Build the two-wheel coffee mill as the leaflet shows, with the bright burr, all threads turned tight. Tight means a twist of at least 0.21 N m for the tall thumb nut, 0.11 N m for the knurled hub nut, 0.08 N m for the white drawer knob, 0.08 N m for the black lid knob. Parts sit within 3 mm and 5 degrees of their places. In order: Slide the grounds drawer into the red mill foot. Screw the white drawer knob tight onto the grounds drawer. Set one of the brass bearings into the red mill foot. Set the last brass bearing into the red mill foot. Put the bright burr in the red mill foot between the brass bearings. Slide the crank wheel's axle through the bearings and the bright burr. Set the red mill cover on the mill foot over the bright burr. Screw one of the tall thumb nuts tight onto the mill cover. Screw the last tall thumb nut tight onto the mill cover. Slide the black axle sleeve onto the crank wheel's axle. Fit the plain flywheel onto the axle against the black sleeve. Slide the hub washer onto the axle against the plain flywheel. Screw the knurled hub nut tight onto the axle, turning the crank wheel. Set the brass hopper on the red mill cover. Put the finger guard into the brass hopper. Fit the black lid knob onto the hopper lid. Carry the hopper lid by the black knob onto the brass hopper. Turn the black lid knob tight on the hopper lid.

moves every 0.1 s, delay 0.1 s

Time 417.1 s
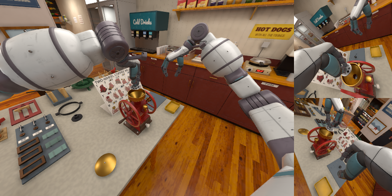C538 R543566402500600501401500516042t522527653i534589655m509590655e622573324 L486566366501600510482510402000t522451652i533435654m508431654e377538285 E478537

hold
hold
hold
L501500499
hold
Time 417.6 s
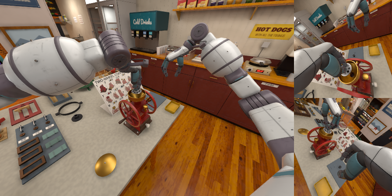C538 R543567402500600501401500516042t522527653i534589655m509590655e622573324 L486571365501600509482509402000t522451652i533435654m508431654e377541285 E478537

hold
hold
L499501501
hold
hold
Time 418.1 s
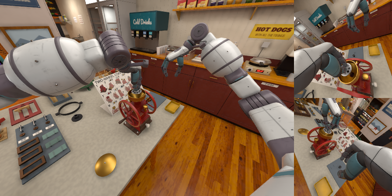C538 R543567402500600501401500516042t522527653i534589655m509590655e622573324 L486571365501600509482509402000t522451652i533435654m508431654e377542285 E478537

hold
L501507498500500502500
L501515497501500503500
L502521497
L500519499
L500514500
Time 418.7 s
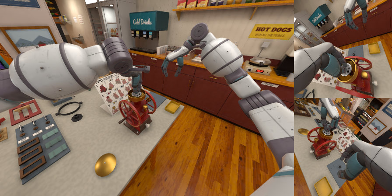C538 R543567402500600501401500516042t522527653i534589655m509590655e622573324 L487577364498600510482509402000t522451652i533435654m508431654e377545285 E478537

L499509500
L500505500
hold
hold
hold
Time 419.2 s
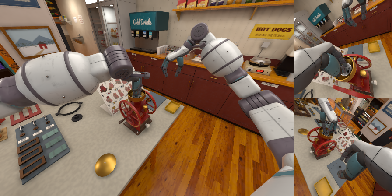C538 R543567402500600501401500516042t522527653i534589655m509590655e622573324 L486581364499600510482509402000t522451652i533435654m508431654e377547285 E478537

hold
hold
L500499500
hold
L500499500
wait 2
L500501500
L500503500e500498500
L500505500
L500506500
L500506500
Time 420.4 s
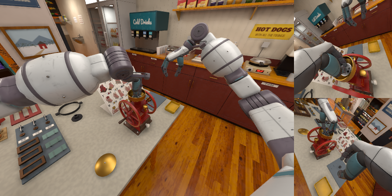C538 R543567402500600501401500516042t522527653i534589655m509590655e622573324 L486582364498600510482509402000t522451652i533435654m508431654e377547285 E478537

L500506500
L500504500
hold
L500499500
hold
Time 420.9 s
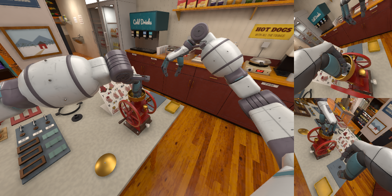C538 R543566402500600501401500516042t522527653i534589655m509590655e622573324 L486584364499600510482509402000t522452653i533435654m508431654e377548285 E478537

hold
hold
hold
hold
Lt501493498i499503499m500503499
L500500500500501500500t500498499i500498500m500500499
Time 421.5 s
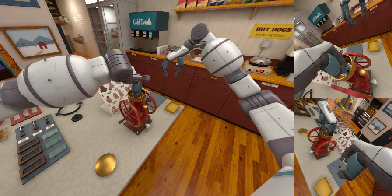C538 R543567402500600501401500516042t522527653i534589655m509590655e622573324 L486583364499600510482509402000t522451653i533435654m508431654e377548285 E478537

Lt500505500i500492500m501496500
L500499500500500500500t500507501i501491501m501495501
L501497500t499508501i500491501m501495501
L501494500t500504501m500496501
L500489500i500499500m500498500
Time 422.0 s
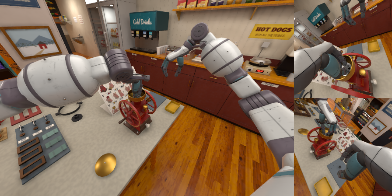C538 R543567402500600501401500516042t522527653i534589655m509590655e622573324 L487583364499600510482509402013t521458653i534425655m509426655e377548285 E478537

L500484500m499500500
L500482500m500501500
L500484500
L500488500
L500492500
